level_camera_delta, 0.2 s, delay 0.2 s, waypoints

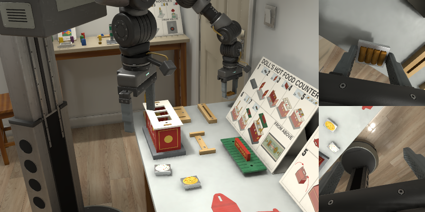R -60 362 733, 0 100 0, -38 0 -93, 110. L 294 621 1456, 1 100 0, -82 1 -57, 53. Base. Camera 691, -2 42 91, 100 4 0

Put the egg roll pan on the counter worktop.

R500500500 L430460470499510501490 B500500500
